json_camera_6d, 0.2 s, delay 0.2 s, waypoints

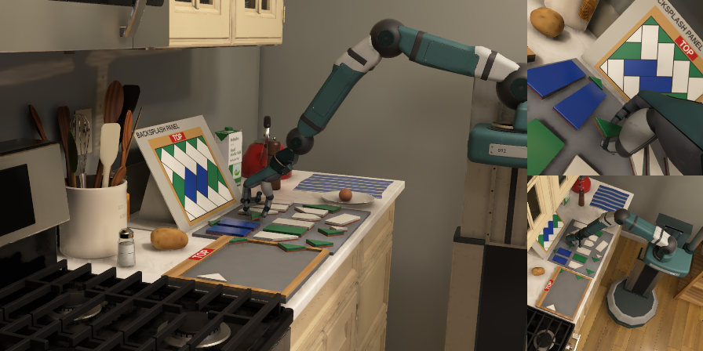R -20 102 2006, -3 98 21, -95 -9 30, 15, tips 15 26 124, 15 69 125, 6 44 68. Base. Camera 540, 3 -98 -20
{"arm": {"position": [-0.020, 0.102, 2.006], "rotation": [-0.308, 0.194, -0.931, -0.951, -0.089, 0.296], "gripper": 0.015, "thumb": [0.015, 0.026, 0.124], "index": [0.015, 0.069, 0.125], "middle": [0.006, 0.044, 0.068]}, "base": [0.000, 0.000, 0.000]}

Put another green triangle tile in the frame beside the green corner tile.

{"arm": {"position": [-0.020, 0.092, 2.004], "rotation": [-0.315, 0.196, -0.929, -0.949, -0.089, 0.303], "gripper": 0.000, "thumb": [0.016, 0.030, 0.123], "index": [0.015, 0.065, 0.124], "middle": [0.006, 0.044, 0.066]}, "base": [0.000, 0.000, 0.000]}
